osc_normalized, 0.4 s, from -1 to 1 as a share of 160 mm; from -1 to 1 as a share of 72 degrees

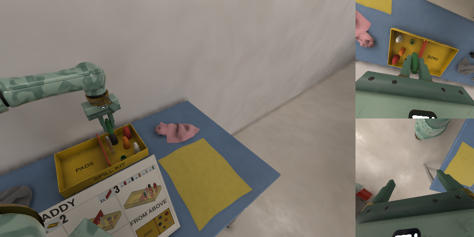R 306 -300 352, 0 0 -100, 0 100 0, 110. L 391 471 249, -1 2 -100, -90 44 1, 19. Base. Head 26 41. Camera 102 37 683, 68 33 -66, 43 -90 0

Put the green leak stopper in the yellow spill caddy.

[0.000, 0.000, 0.000, 0.000, 0.000, 0.000, -1.00, 0.084, 0.024, -0.444, 0.000, 0.000, 0.042, 0.78, 0.000, 0.000, 0.000, 0.000, 0.000]
